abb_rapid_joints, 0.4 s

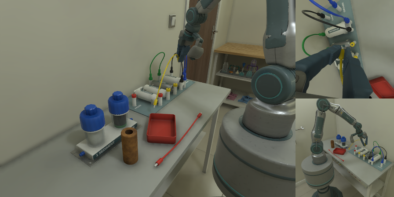R joints 5 11 118 -1 28 -82, 557 -45 225, 38 -4 -93, -91 19 -38, 12. Torso joints 149. Base. Camera -206 664 508, 75 -48 -46, -54 -84 0
MoveAbsJ [4.7,11.4,118.4,-0.8,27.9,-82.5], vmax, fine, tool0;
g_MoveTo 11.6;
Set_torso [149.3];
Set_base [0.0,0.0,0.0];

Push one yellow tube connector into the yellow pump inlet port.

MoveAbsJ [5.7,14.5,123.5,19.5,19.4,-86.1], vmax, fine, tool0;
g_MoveTo 0.0;
Set_base [0.1,-0.1,0.0];
